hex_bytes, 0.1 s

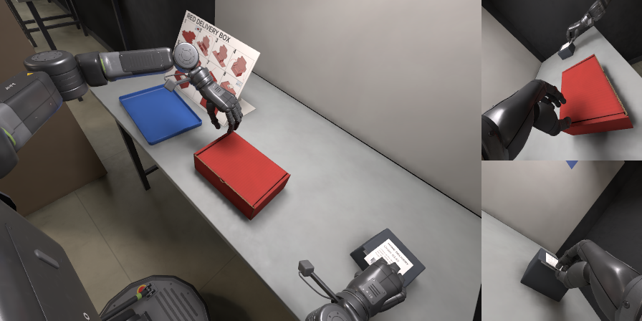R 392 550 134, 62 70 35, 61 -71 35, 0, tips 15 42 123, 21 55 125, 4 57 124, -13 54 121, -27 53 109. L 3 496 526, 18 98 -10, -86 21 46, 29, tips 15 -24 124, 21 -69 125, 4 -69 125, -13 -70 121, -28 -72 110. Base. Camera 635, 9 78 62, 99 -11 0

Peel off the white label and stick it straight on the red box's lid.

8028367CA7EF7FB7FBFFF8008008008008008008008008008008008008008008007FC7FD803800800800B06800800800800800800800800800800800800800800800800800800
